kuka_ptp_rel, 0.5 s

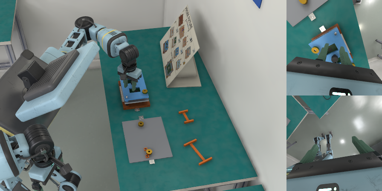R joints 29 131 37 121 142 -91 46, 328 -281 347, 0 0 -100, 0 -100 0, 110. L joints 92 98 -59 128 95 -91 -73, 337 452 112, -1 1 -100, -97 24 1, 36. Torso joints 362. Base. Camera 785 -789 1337, -21 68 -70, 96 29 0

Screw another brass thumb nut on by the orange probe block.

R: PTP_REL {A1 0.11, A2 -0.02, A3 0.02, A4 -0.01, A5 0.05, A6 -0.08, A7 0.01}
L: PTP_REL {A1 1.08, A2 -18.86, A3 0.52, A4 -2.37, A5 -5.91, A6 -6.56, A7 34.30}
